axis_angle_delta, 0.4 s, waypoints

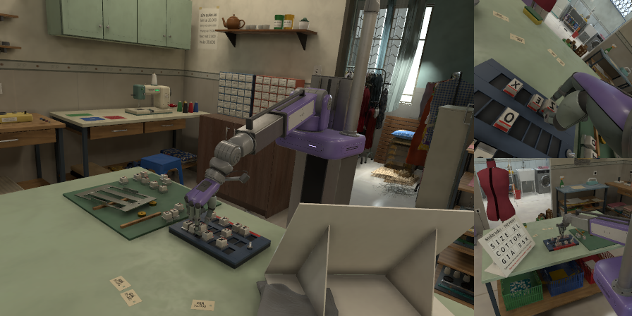R 796 175 56, 0 0 -100, 100 10 0, 3, tips 16 31 122, 16 65 123, 7 33 76, -8 29 69, -17 31 61. Base. Camera 1357 857 518, -68 -68 -27, -72 69 8

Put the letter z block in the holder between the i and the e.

position: 0.1 0.0 -0.7; gripper: 0.0; thumb: 0.1 0.5 -0.2; index: 0.1 -0.5 -0.1; middle: 0.0 0.0 0.0; ring: 0.0 0.0 -0.1; little: 0.1 0.0 0.1
base: 0.0 0.0 0.0
